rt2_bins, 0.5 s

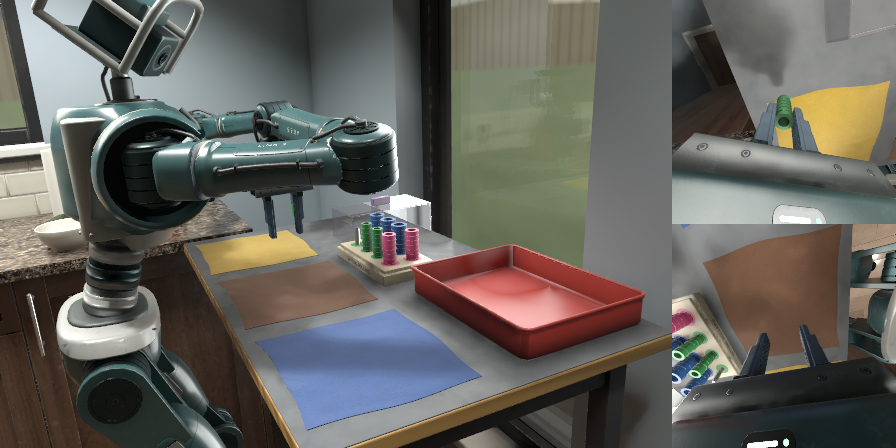R 275 -110 129, 1 0 -100, -100 1 -1, 42. L 425 271 100, 2 0 -100, -43 -90 -1, 22. Base. Camera -12 -1052 406, 37 89 -27, 91 -40 -6

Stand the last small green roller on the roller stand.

0 128 128 128 128 128 128 157 129 81 166 128 129 119 211 128 128 128
